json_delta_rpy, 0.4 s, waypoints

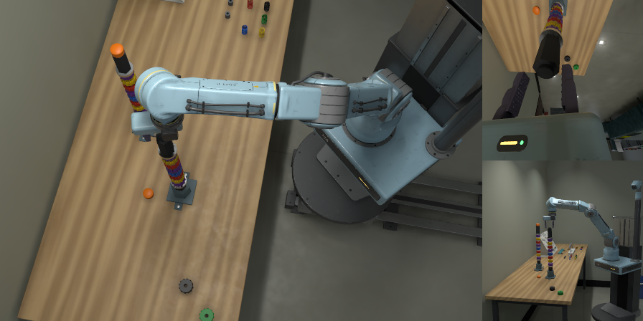R 609 -177 1157, 1 1 -100, -87 50 -1, 50. Base. Camera 760 268 2211, -21 -27 -94, -80 60 1

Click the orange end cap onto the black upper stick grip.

{"arm": {"position": {"x": 16.2, "y": -48.0, "z": 26.2}, "rotation": {"roll": 2.7, "pitch": -4.3, "yaw": 19.6}, "grip": 0.59}, "base": {"forward": -0.1, "left": 0.2, "turn_left": 0.0}}
